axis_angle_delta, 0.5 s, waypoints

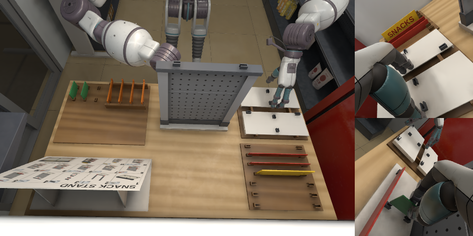R 643 22 944, 25 5 -97, -2 100 5, 0, tips 21 48 153, 29 67 155, 6 68 154. L 562 382 932, 2 0 -100, -100 0 -2, 119, tips 21 12 152, 30 -128 154, 6 -128 154. Base. Camera 1081 -80 1639, -46 3 -89, -1 100 4

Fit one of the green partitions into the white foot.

right position: 0.1 0.0 -1.2; thumb: 0.1 1.4 -0.5; index: 0.0 -1.0 -0.3; middle: 0.0 -0.4 -0.2
left position: 0.0 0.1 0.1; thumb: 0.0 0.1 0.0; index: 0.0 0.0 0.0; middle: 0.0 0.1 0.0
base: 0.0 0.0 0.0
